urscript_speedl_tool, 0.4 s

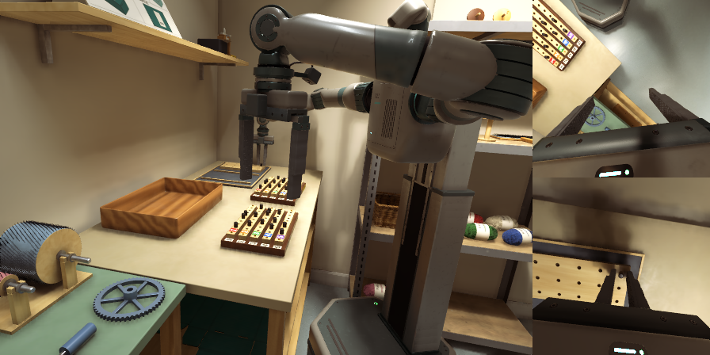R -8 408 1831, 0 100 0, 97 0 -23, 25. L 11 163 574, 0 100 0, 64 0 -77, 128. Base. Camera 1229, 1 26 97, 100 -5 0

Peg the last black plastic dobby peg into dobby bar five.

speedl(in_tool([0.001, 0.000, -0.001, -0.01, 0.00, 0.00]), a=5) # right
rq_move(239) # right
speedl(in_tool([0.000, 0.000, 0.000, 0.00, 0.00, 0.00]), a=5) # left
rq_move(0) # left
set_base([0.000, 0.000, 0.000])
